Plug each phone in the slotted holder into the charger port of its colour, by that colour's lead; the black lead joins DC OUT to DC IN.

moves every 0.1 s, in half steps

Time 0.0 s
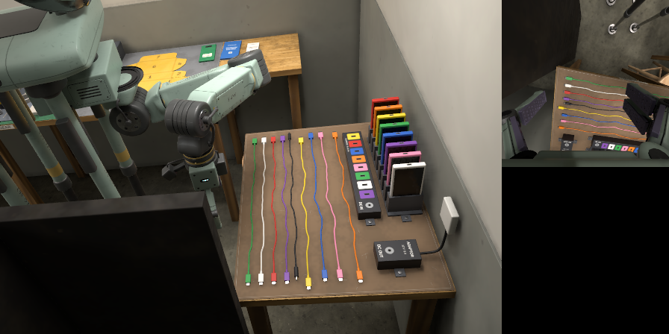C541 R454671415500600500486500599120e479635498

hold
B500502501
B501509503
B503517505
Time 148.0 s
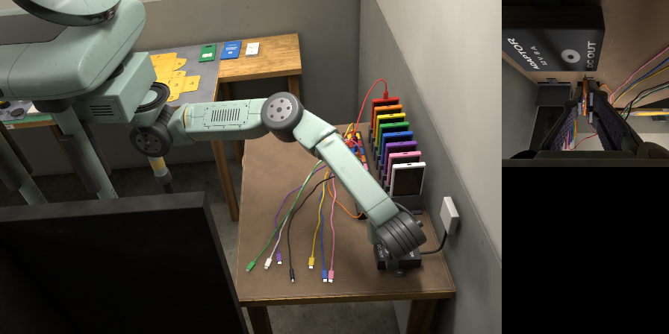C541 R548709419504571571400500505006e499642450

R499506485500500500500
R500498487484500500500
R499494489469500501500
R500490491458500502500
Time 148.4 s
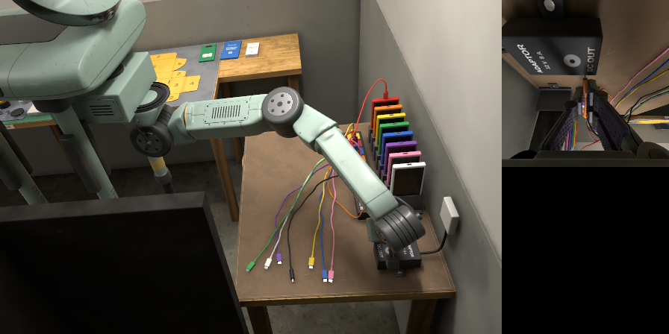C541 R548709418503579561400500505006e500640453

R499490485456500503500
R498492483458500502500
R497498486458500502500
R501498493458500502500
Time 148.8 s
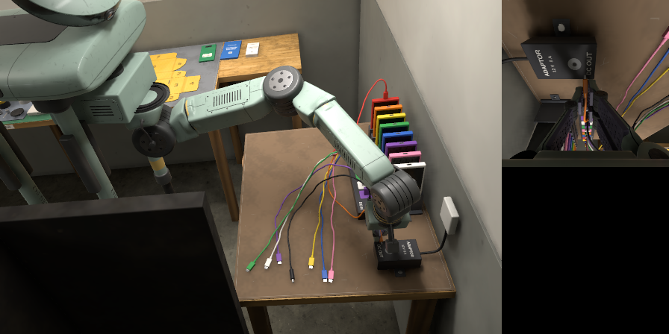C541 R548708415502594535400501505006e501636469

R500496496461500503500
R500498496476500502500
hold
R499498503
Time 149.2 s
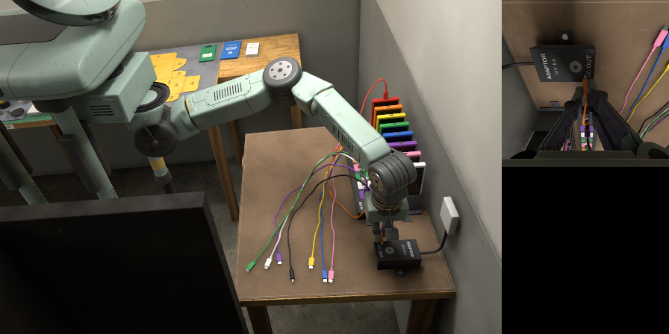C541 R548707414501598521400500505006e501635479

R501494511500500500500
R502484512
R500476509
R499482503
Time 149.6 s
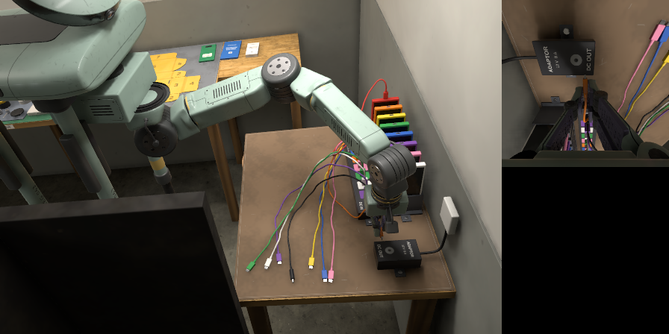C541 R548704417502598521400501505006e501634481

R501492502
hold
hold
R498478505502514499500
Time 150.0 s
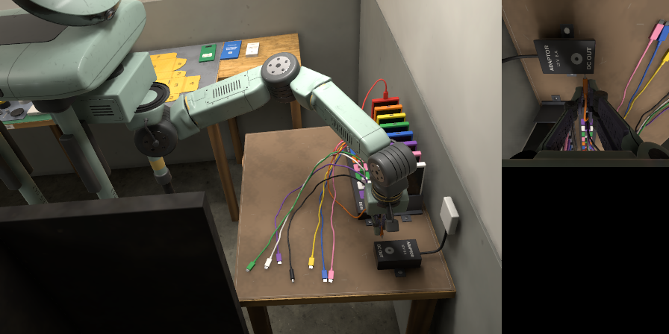C541 R548703417502598521400500506006e501633481

R499456512504528495500
R501442518504536495500
R501442518504536495500
R501444518504536495500
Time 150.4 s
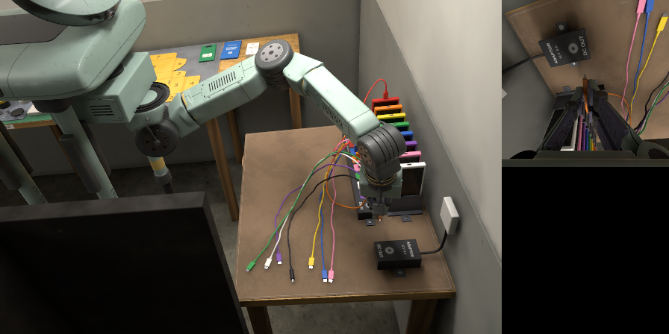C541 R548691420511597522405504531006e498626485

R500444516506536494500e486474525
R499444519506538494500e491486530
R501444522506538494500e488486533
R504446528506536494500
